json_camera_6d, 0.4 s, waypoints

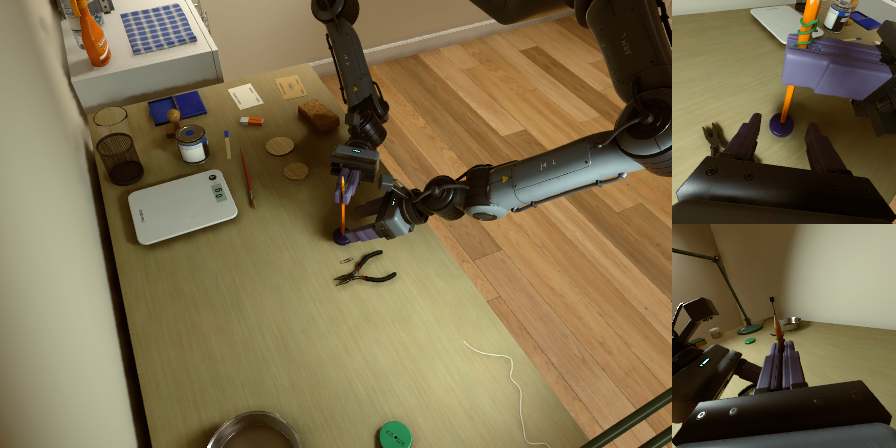R 13 -57 1018, -28 72 -63, -96 -20 19, 7. L 45 -1 1070, -76 22 61, 31 -71 64, 62. Base. Camera 1611, 0 -66 -75
{"right": {"position": [0.013, -0.057, 1.018], "rotation": [-0.007, -0.662, -0.750, -0.961, -0.202, 0.187], "gripper": 0.007}, "left": {"position": [0.045, -0.001, 1.070], "rotation": [-0.574, -0.671, -0.469, 0.307, -0.707, 0.637], "gripper": 0.062}, "base": [0.000, 0.000, 0.000]}

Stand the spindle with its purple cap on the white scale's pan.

{"right": {"position": [0.013, -0.058, 1.018], "rotation": [-0.006, -0.661, -0.750, -0.962, -0.202, 0.186], "gripper": 0.007}, "left": {"position": [0.035, 0.006, 1.081], "rotation": [-0.555, -0.662, -0.505, 0.279, -0.719, 0.636], "gripper": 0.062}, "base": [0.000, 0.000, 0.000]}
